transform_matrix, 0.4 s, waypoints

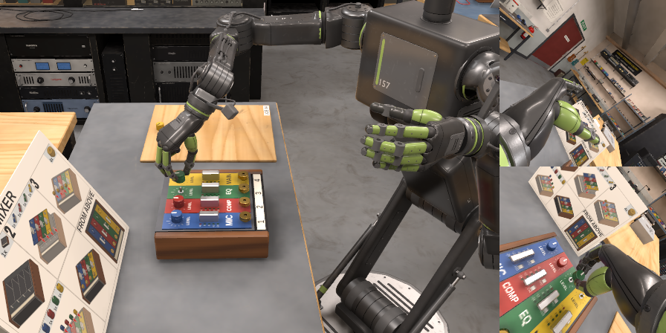R 600 -165 130, 0 1 -100, 100 -6 0, 16, tips 15 31 124, 24 62 125, 6 62 126, -10 42 56, -22 42 51. L 469 255 419, 63 -77 9, -76 -64 -13, 96, tips 15 12 123, 21 -106 124, 4 -106 125, -13 -107 122, -28 -104 102. Base. Camera 1007 710 782, -47 -69 -55, -83 56 2
right matrix: 0.059 0.998 0.000 0.600 0.998 -0.059 0.014 -0.165 0.014 -0.001 -1.000 0.130; gripper: 0.016; thumb: 0.015 0.031 0.124; index: 0.024 0.062 0.125; middle: 0.006 0.062 0.126; ring: -0.010 0.042 0.056; little: -0.022 0.042 0.051
left matrix: -0.160 -0.760 0.629 0.469 -0.013 -0.636 -0.772 0.255 0.987 -0.132 0.092 0.419; gripper: 0.096; thumb: 0.015 0.012 0.123; index: 0.021 -0.106 0.124; middle: 0.004 -0.106 0.125; ring: -0.013 -0.107 0.122; little: -0.028 -0.104 0.102
base: 0.000 0.000 0.000

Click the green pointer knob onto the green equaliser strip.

right matrix: 0.068 0.998 -0.001 0.597 0.998 -0.068 0.014 -0.166 0.014 -0.002 -1.000 0.106; gripper: 0.001; thumb: 0.016 0.045 0.120; index: 0.023 0.056 0.123; middle: 0.006 0.054 0.123; little: -0.021 0.042 0.051
left matrix: -0.162 -0.760 0.629 0.469 -0.013 -0.636 -0.771 0.255 0.987 -0.133 0.093 0.419
